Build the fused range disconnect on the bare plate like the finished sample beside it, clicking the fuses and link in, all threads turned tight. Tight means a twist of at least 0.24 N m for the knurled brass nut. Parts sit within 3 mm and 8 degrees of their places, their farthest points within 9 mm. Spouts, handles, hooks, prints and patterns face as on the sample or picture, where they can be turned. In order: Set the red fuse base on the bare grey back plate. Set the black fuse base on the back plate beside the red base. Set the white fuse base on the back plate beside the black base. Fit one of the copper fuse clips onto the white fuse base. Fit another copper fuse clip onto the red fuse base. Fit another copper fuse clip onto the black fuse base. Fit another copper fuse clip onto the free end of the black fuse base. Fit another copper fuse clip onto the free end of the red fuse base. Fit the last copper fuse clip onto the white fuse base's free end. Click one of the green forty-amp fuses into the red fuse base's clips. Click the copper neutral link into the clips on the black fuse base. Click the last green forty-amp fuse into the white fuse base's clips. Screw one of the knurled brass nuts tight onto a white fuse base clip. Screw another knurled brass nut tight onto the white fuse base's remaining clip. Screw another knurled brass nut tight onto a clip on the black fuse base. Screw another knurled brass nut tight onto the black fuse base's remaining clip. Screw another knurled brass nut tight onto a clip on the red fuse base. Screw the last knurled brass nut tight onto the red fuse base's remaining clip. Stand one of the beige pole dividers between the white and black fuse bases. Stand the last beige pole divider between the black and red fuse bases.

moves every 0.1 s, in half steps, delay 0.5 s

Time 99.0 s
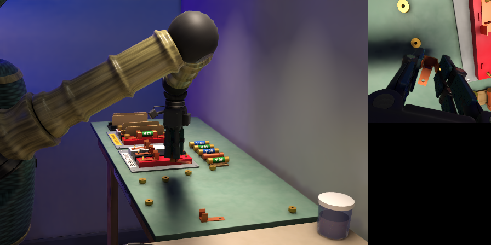C515 R494634654500600499514501599030e505534547

R501520523502490499500
R501514507
hold
hold
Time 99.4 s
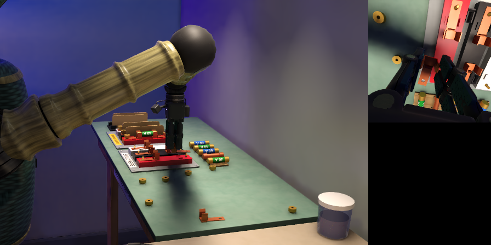C515 R493635677499600499476501597030e504543565

R500500500
R501504502
R503506500
R501506502500498500500
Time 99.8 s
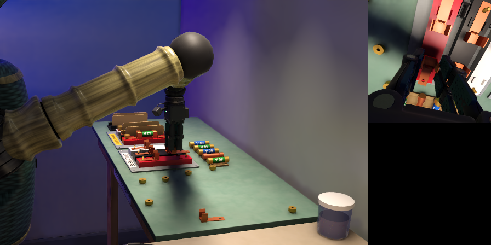C515 R493638681500600500469500595030e504545568

R500508500
R500508500
R500510500
R498510501
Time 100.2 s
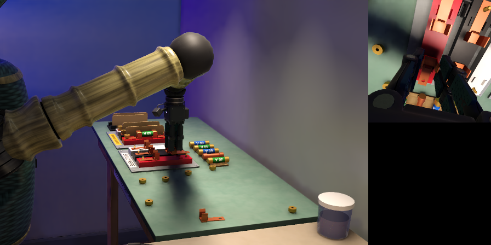C515 R494639681500600500469500595030e504545568

R498508501
R500508500
R500510500
R500510500
